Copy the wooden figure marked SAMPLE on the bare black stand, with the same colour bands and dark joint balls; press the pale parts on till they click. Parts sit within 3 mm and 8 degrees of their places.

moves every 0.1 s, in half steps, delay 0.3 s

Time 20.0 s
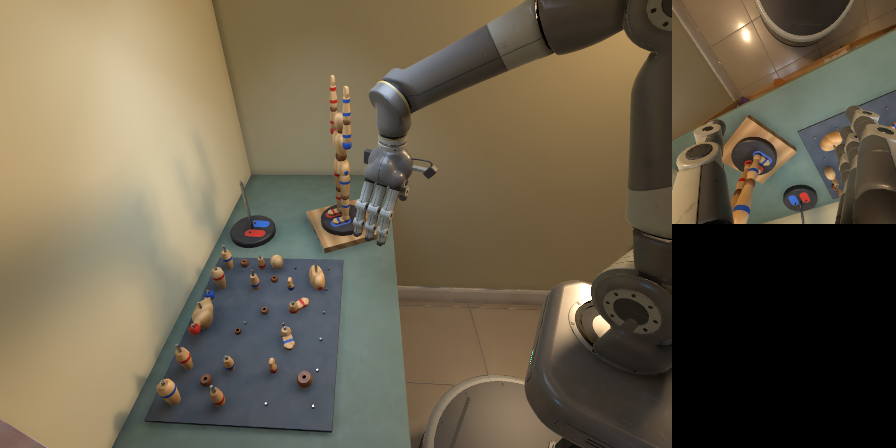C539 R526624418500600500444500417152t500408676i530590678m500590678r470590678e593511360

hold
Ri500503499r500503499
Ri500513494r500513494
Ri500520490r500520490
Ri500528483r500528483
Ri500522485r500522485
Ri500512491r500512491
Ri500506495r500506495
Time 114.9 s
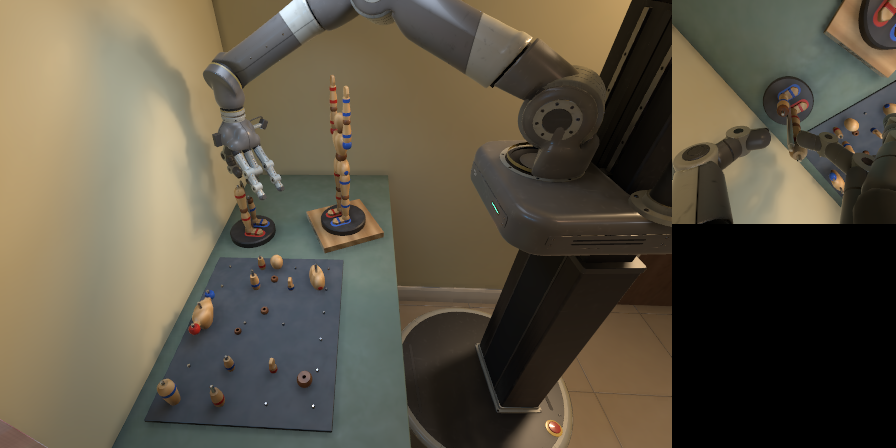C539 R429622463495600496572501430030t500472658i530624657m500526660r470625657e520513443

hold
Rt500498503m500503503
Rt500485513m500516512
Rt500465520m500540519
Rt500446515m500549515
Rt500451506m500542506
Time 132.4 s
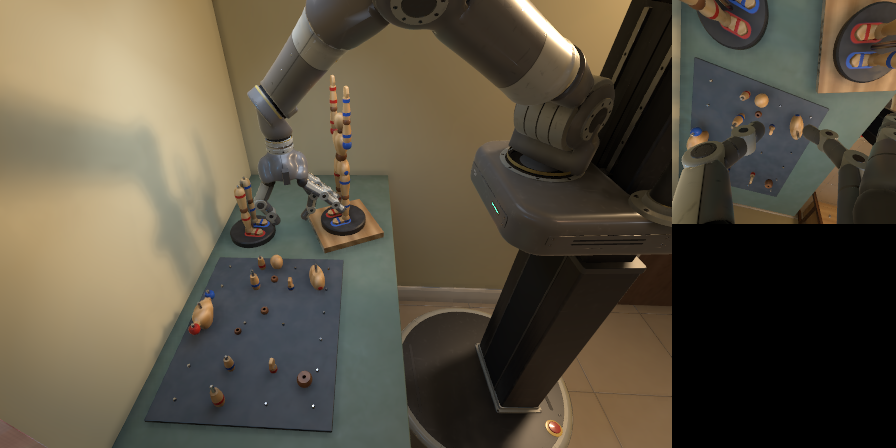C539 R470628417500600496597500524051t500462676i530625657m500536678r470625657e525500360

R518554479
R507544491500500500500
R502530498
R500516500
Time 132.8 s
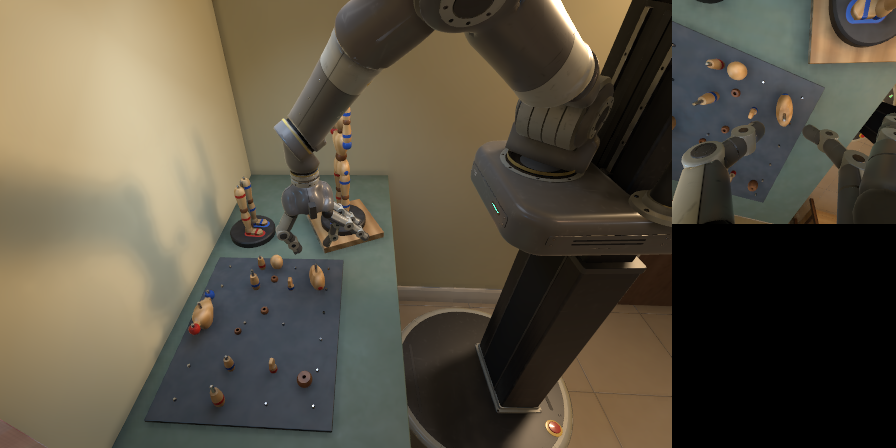C539 R480639405500600500597500526051t500462676i530625657m500536678r470625657e528502352

hold
hold
hold
hold
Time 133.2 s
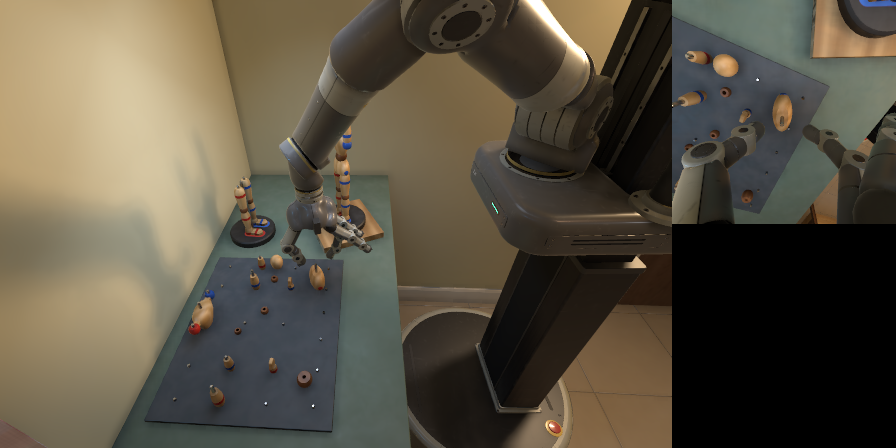C539 R481645404500600500597500526051t500462676i530625657m500536678r470625657e526505352

R500516500
R498532498
R498544498
R498546496
R500546498
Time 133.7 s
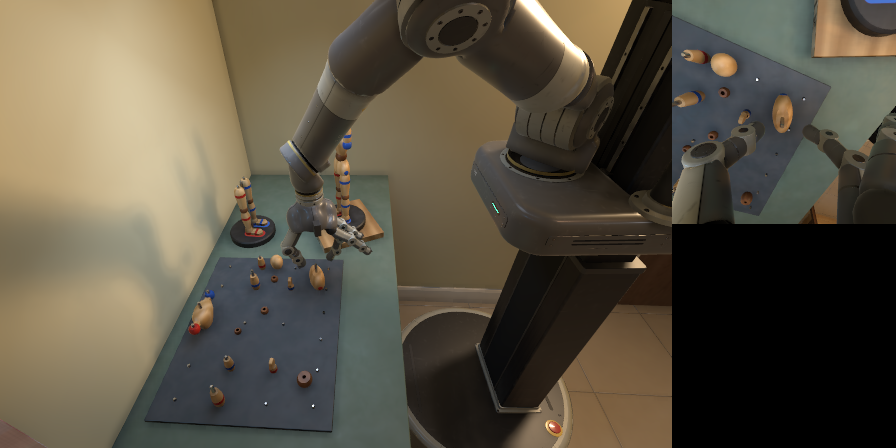C539 R481649404500600500597500525051t500462676i530625657m500536678r470625657e524507353

R500542500500500500500t500504500m500496500
R500530500t500505500
R500518500t500505500m500496500
Rt500505500m500496500
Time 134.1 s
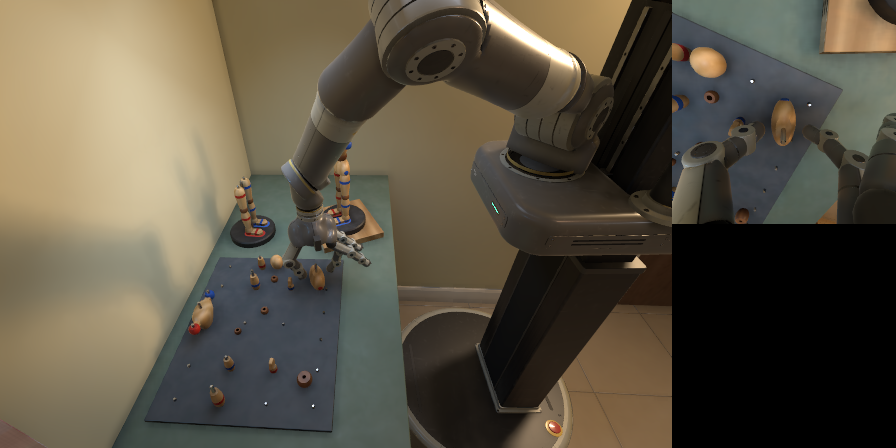C539 R480659404500600500597500526050t500462676i530625657m500535678r470625657e519514353

Rt500505500m500496500
Rt500505500m500496500
Rt500505500m500496500
Rt500501500m500496500
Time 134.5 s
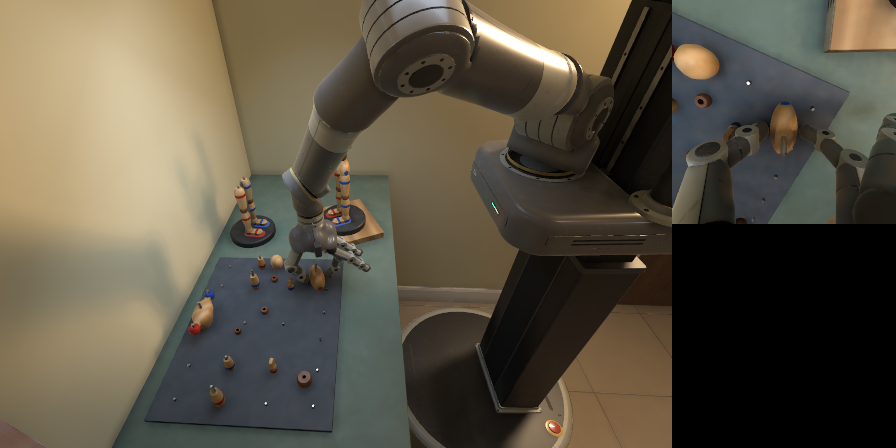C539 R480661404500600500597500525038t500468676i530625657m500530678r470625657e518516353

Rt500508498i500499501m500489497r500497503
R500494500t500516494i500495504m500476491r500495505
R500484500t500523491i500491507m500467486r500493506
R500472500i500492506r500492506
R500466500t500523491i500492506m500467486r500492506
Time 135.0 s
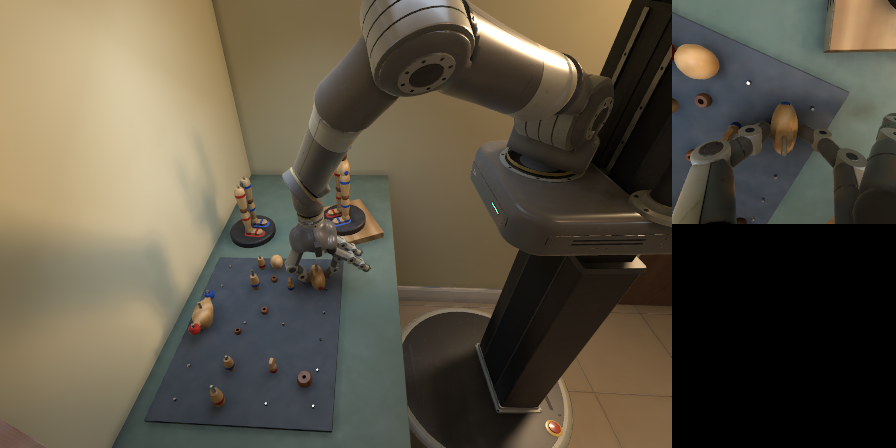C539 R480661404500600500597500526032t500471676i530623659m500527677r470623659e518516353

R500476500t500522492i500492505r500492506
Ri500492505r500492505
Ri500492505r500492505
R500500502i500492505r500492505
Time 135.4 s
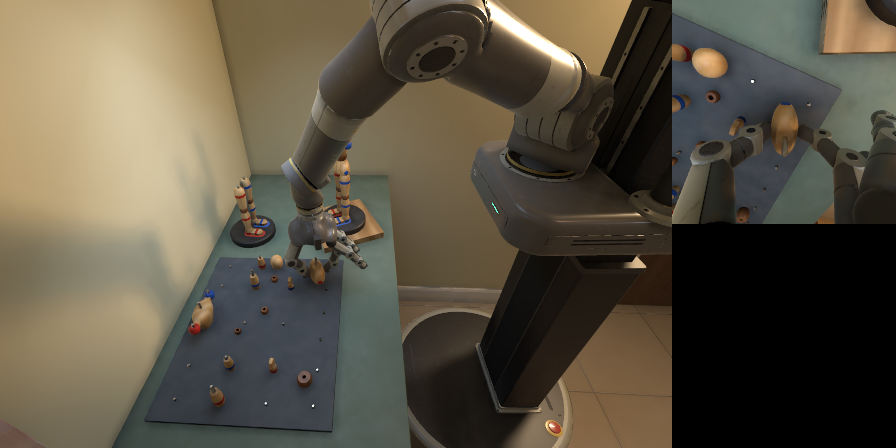C539 R480655404500600500597500525031t500472675i530612667m500527677r470613666e521511353

Ri500492505r500492505
Ri500491504r500492505
R496494504500502500500
R487486513500504500500i500495502r500497501
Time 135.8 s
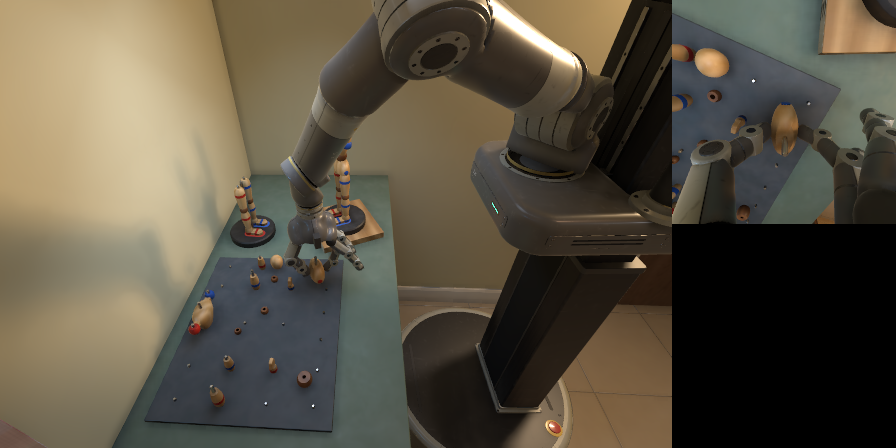C539 R480655404500600500597500525031t500472675i530603673m500527677r470603672e521511353

R472472530500506500500
R457456547500510500500
R444442560498512500500r500498501
R437434567498514500500
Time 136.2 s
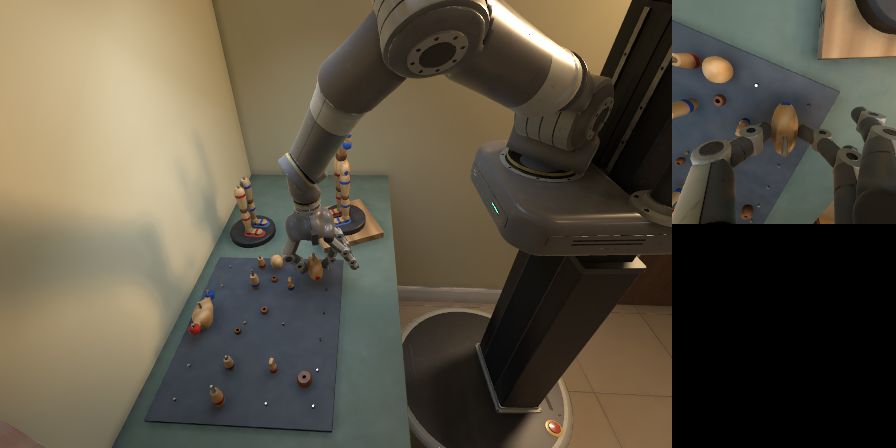C539 R477651407500600500597500523031t500472675i530595676m500527677r470597675e521511355

R431430573500516500500
R431430573500518500500
R431430573498516500500
R431430575498516500500
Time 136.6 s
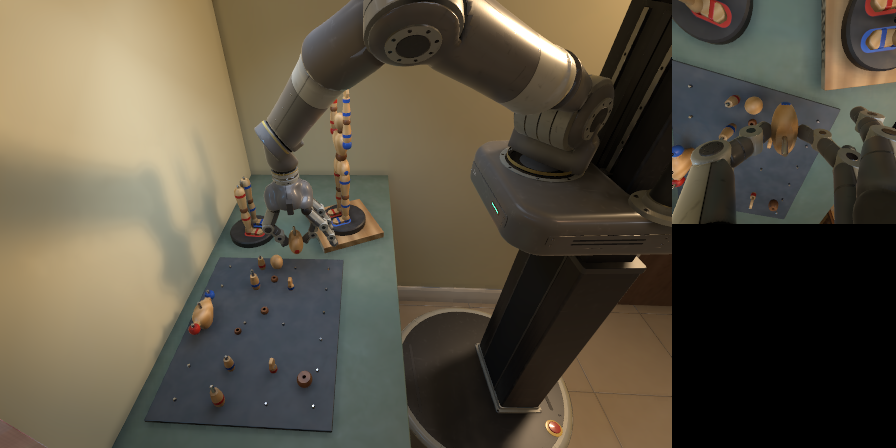C539 R463637421500600499599500512031t500472675i530595676m500527677r470596676e517510363

R431428575498516500500
R431428573500516502500
R431430573500516502500
R433434571498516502500
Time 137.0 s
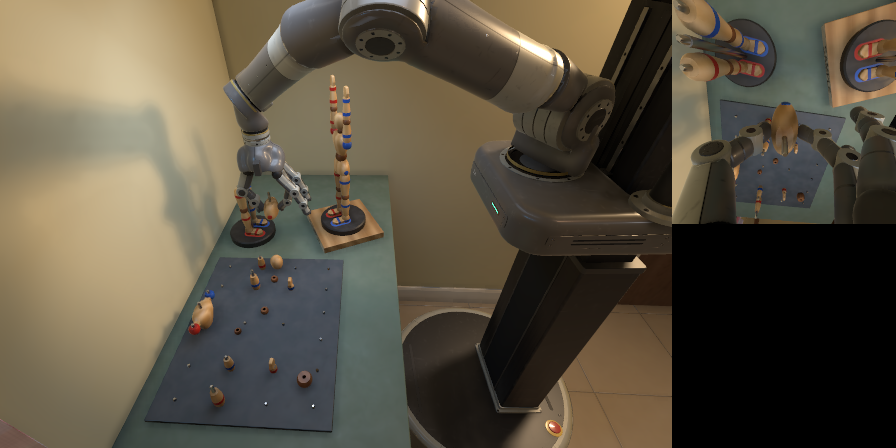C539 R450624436501600498600499501031t500472675i530595676m500527677r470595676e513511372

R441448565498514502500
R452470552500510502500
R466498535500508502500
R483526517
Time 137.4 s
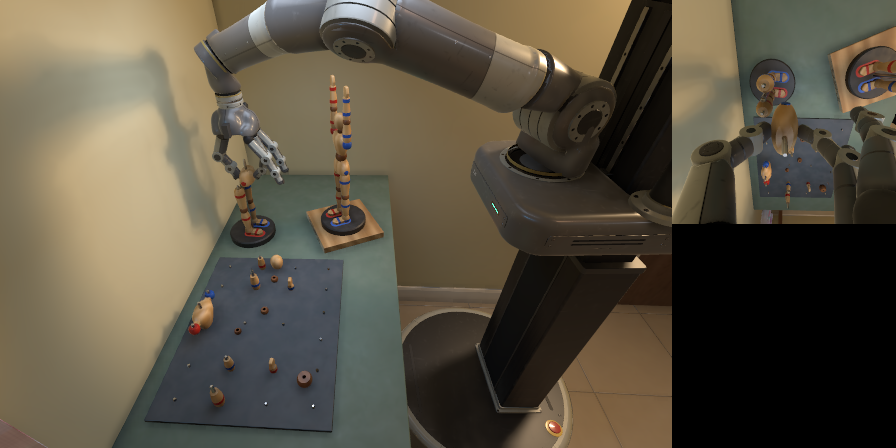C539 R435608451500600498599500488031t500472675i530595676m500527677r470595676e507515387

R492536507
R498528500
R500516498
hold
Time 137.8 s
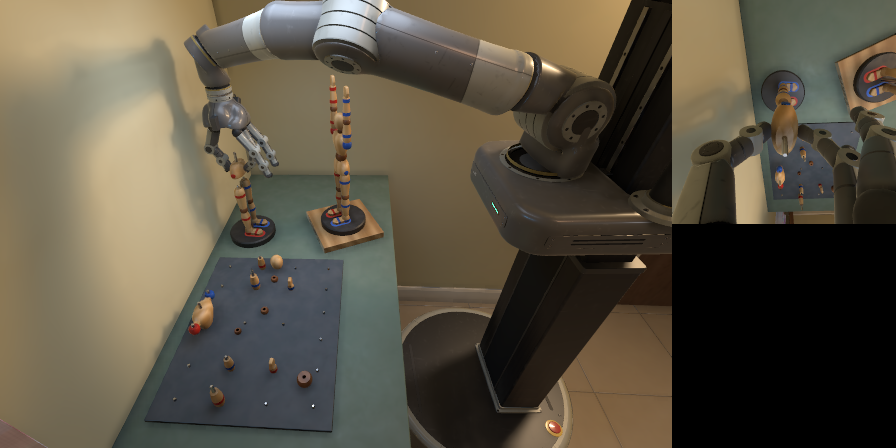C539 R428611458500600498599499483031t500472675i530595676m500527677r470595676e503523398

hold
hold
R500504500502500498500
R498510500502500496500
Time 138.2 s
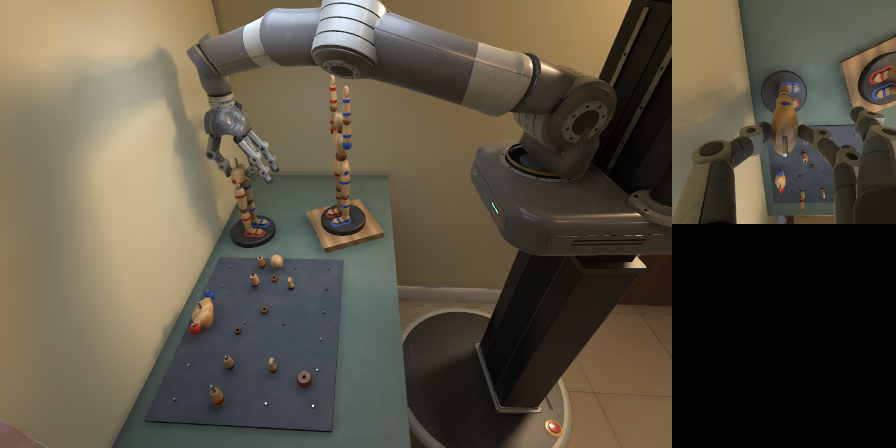C539 R428613458499600498599500484031t500472675i530595676m500527677r470595676e503524398

R498512500
R500512500
R502512500
R500510500
R500506500
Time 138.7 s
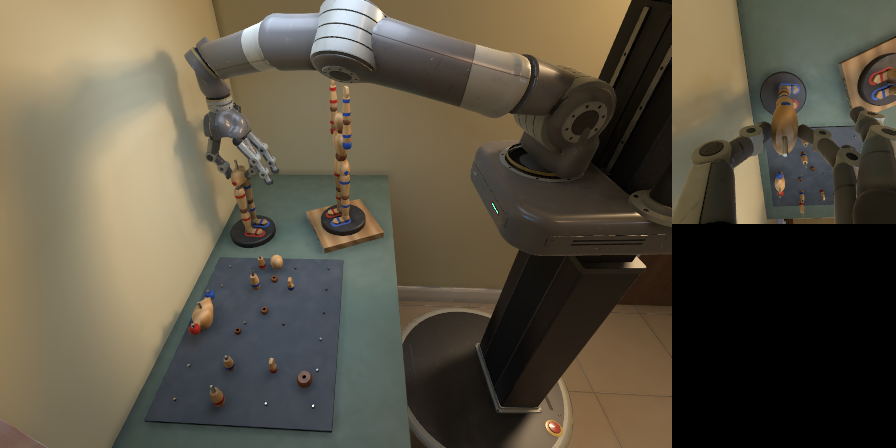C539 R428615458501600499599498484031t500472675i530595676m500527677r470595676e502526398

hold
hold
hold
R500504500
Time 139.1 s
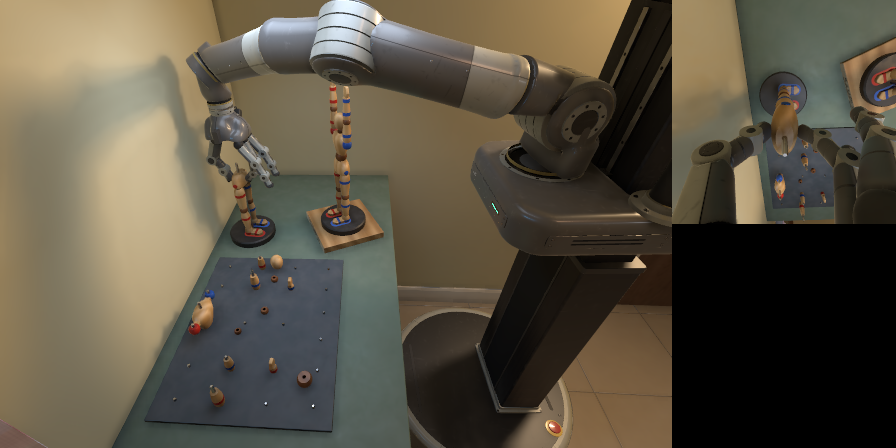C539 R428617458501600498599498484031t500472675i530595676m500527677r470595676e502527398

R500510500
R500512500
R500518500
R500520500
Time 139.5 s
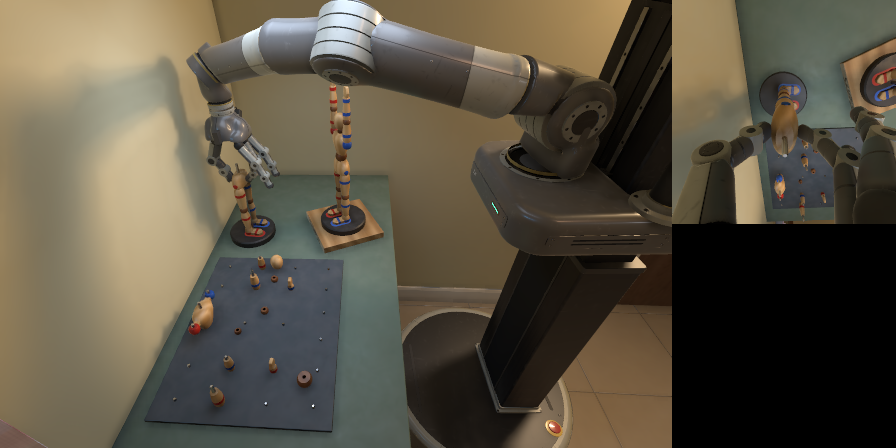C539 R428617458501600499599499484031t500472675i530595676m500527677r470595676e502527398

R500524500
R500530500
R502534500
hold
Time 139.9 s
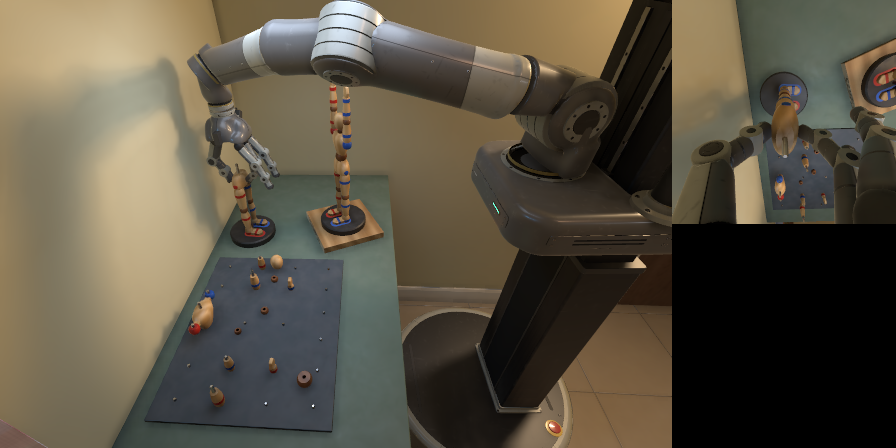C539 R428618458501600499599499484031t500473675i530595676m500527677r470595676e502527398

R502532500
R502522500
R502510500
R502500500e496506498
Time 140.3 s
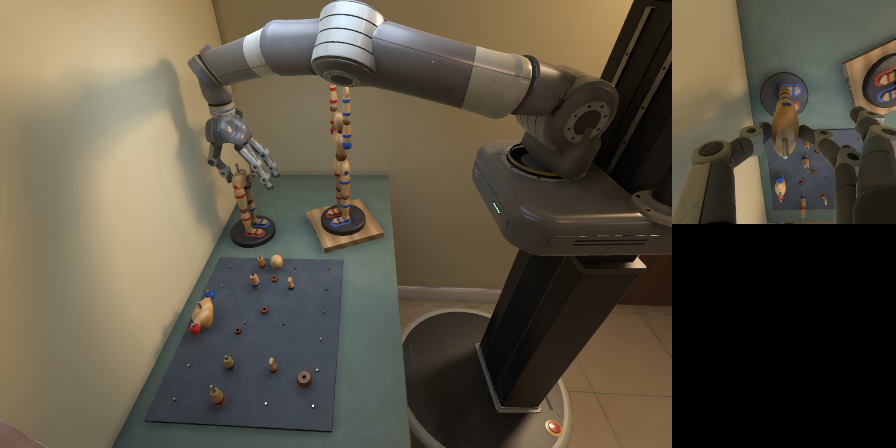C539 R428618458500600499599500484031t500473675i530595676m500527676r470595676e502528398

R502494500
R500492502
hold
Rm500468487r500499500
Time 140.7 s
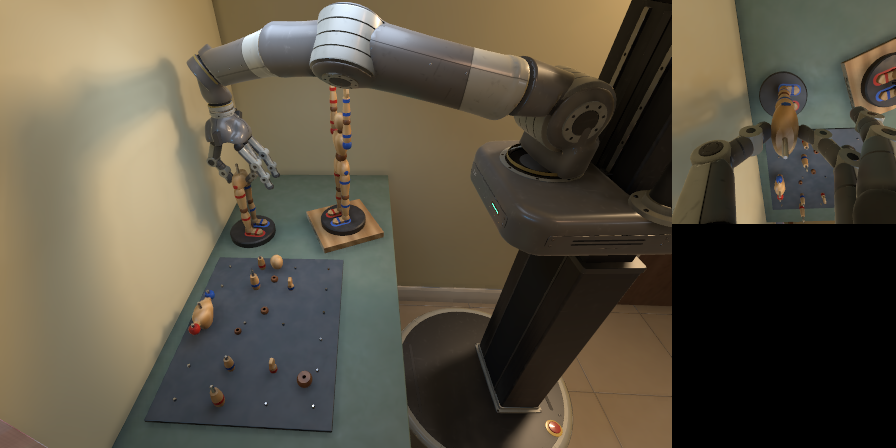C539 R428618458501600498599498484031t500472675i530595676m500527677r470595676e502528397

Rt500521493m500469488
R502498500
hold
hold
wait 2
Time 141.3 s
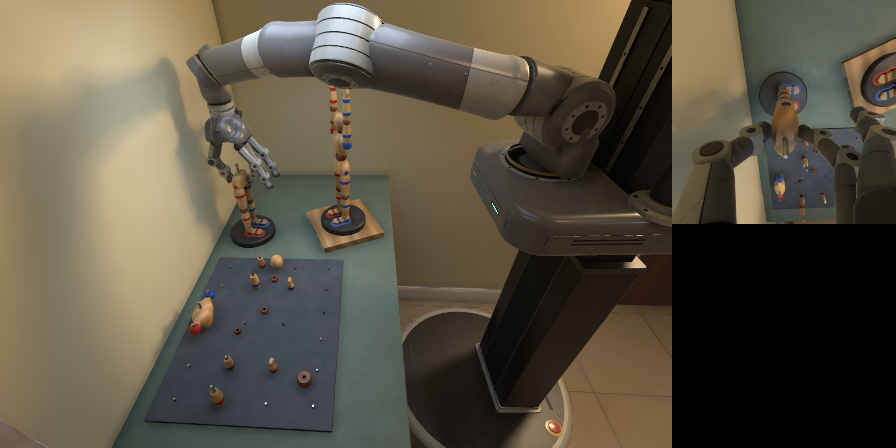C539 R428618458501600499599499484031t500472675i530595676m500527677r470594676e502528397

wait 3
Rt500520493m500471489
Rt500510497m500486496
Rt500499500m500500501
Rt500498500m500501500
R500500500t500497500m500503500
Rt500497499m500503499
Rt500498500
Rt500497500i500505497r500506497
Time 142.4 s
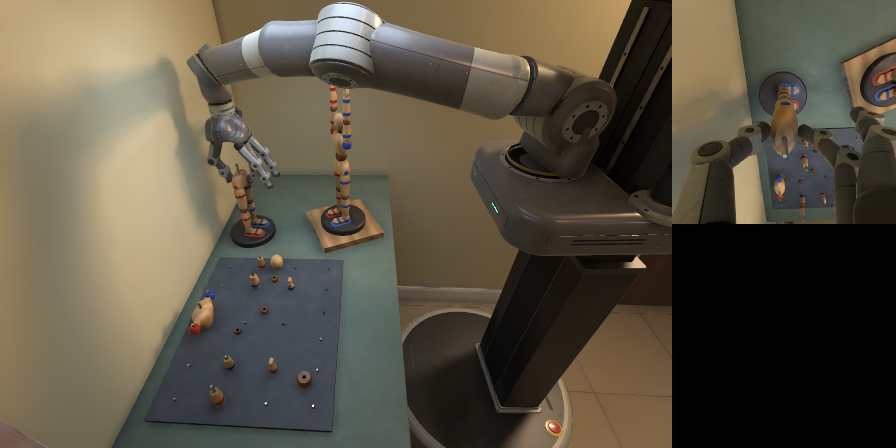C539 R428618458501600499599498484036t500469676i530595676m500529678r470594676e502528397

Ri500517491m500501500r500516491
R500492500i500520488m500501501r500520489
R500478500i500516490r500520488
R500460498i500513491r500514490
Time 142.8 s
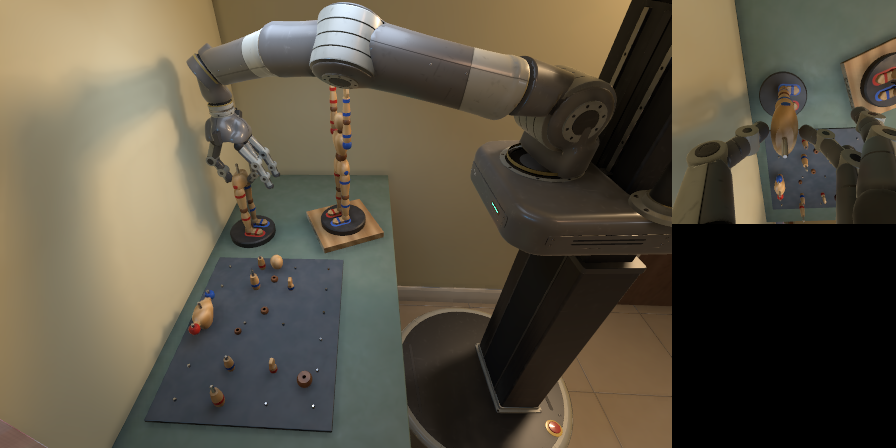C539 R428618458501600498599498484041t500467676i530601673m500531677r470600673e502528397

R502444496t500499500i500509493m500501500r500509492
R507446483i500507494r500506495
R513460465500498500500
R523486436500496498500i500503498
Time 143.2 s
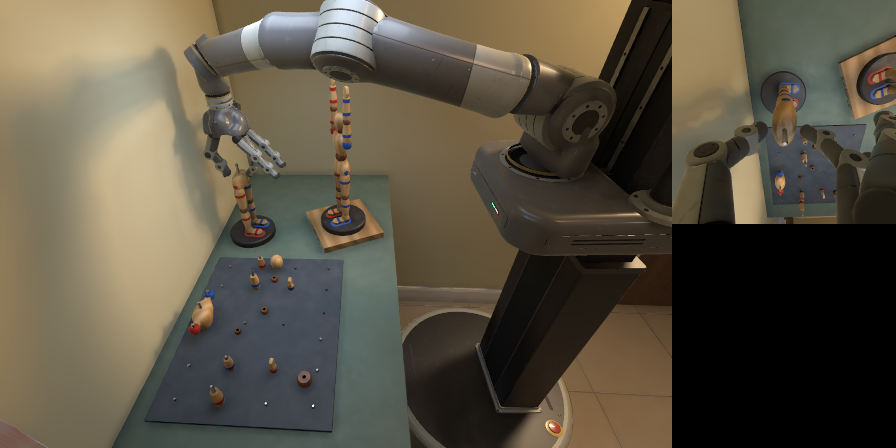C539 R428609457501600499599499484043t500466676i530621661m500532678r470621660e503524397

R533514409500496498500
R538532395500496500500
R542538387502496500500
R544540385502496498500
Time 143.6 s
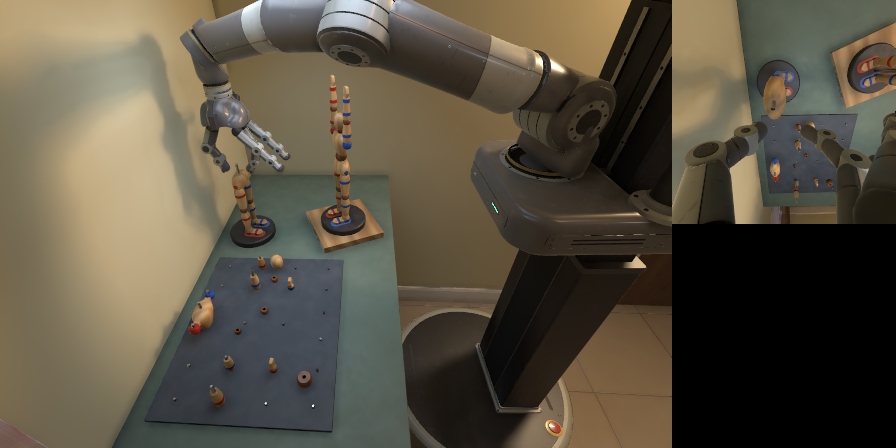C539 R433606444501600498599499486044t500465676i530625656m500533678r470624657e508516384

R544542385500494498500e537492409
R544542386500494498500e540496413
R544542386500496498500r500500499e542498419
R544540385500496500500
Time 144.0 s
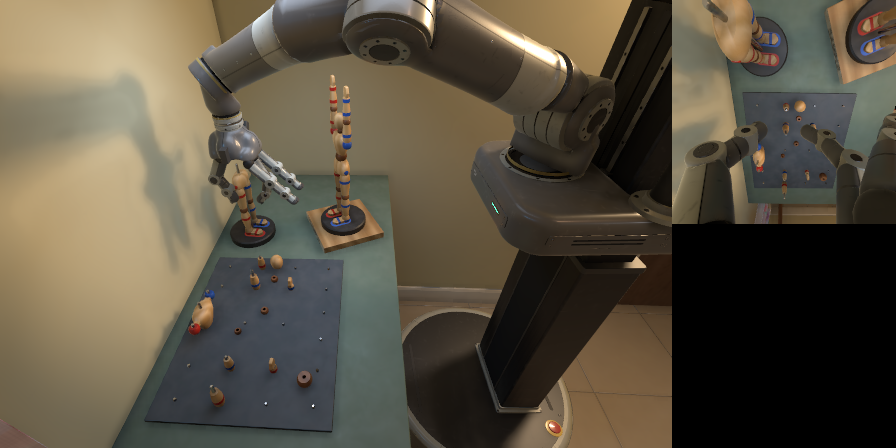C539 R443615419500600499599500489044t500465676i530625657m500533678r470624657e516511363

R544542385500494500500r500501499
R544540386500494500500r500503497
R544542386500496498500r500503497
R542542385500496498500r500505496
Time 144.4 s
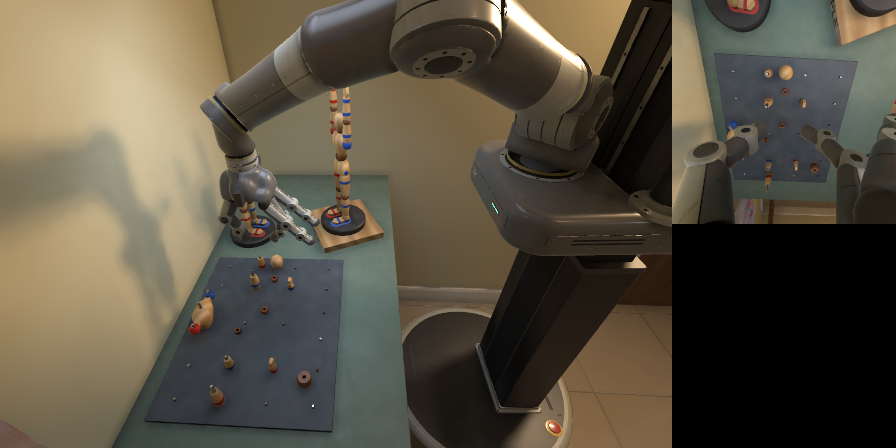C539 R453624394500600499600500493044t500465676i530625657m500533678r470621661e527511345

R542542387500494500500r500503497
R544542386500494500500
R544540386500496500500r500504496
R542542391500496500500r500503497
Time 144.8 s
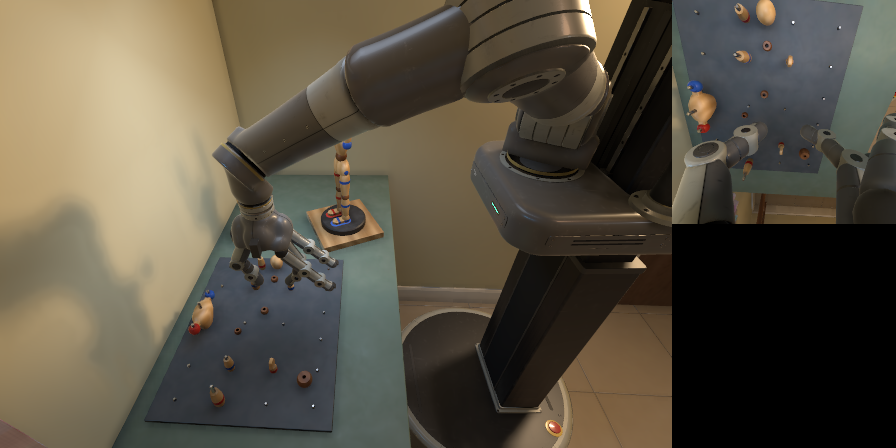C539 R463634368500600500600500497044t500465676i530625657m500533678r470622660e539513331

R541542397500494500500
R532540417
R522540442r500503497
R512532469498498500500e511526483
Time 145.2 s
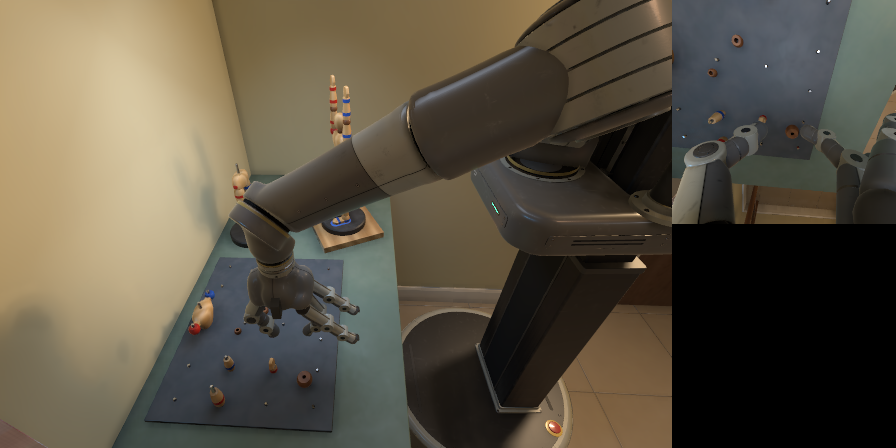C539 R473643344500600500600500500044t500465676i530625657m500533678r470620661e551518320

R503522488r500503497e501518492
R500510498r500506494
hold
R500500502
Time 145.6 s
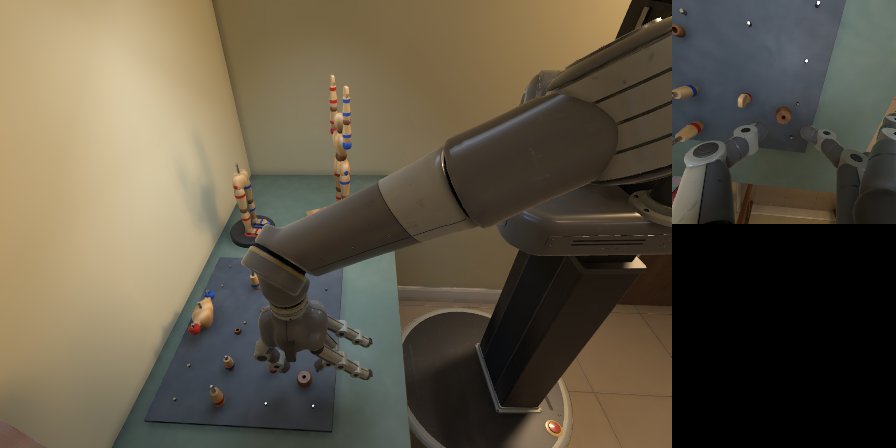C539 R476650336500600500600500502044t500465676i530625657m500533678r470618663e554524316

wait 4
R500500502
hold
hold
hold
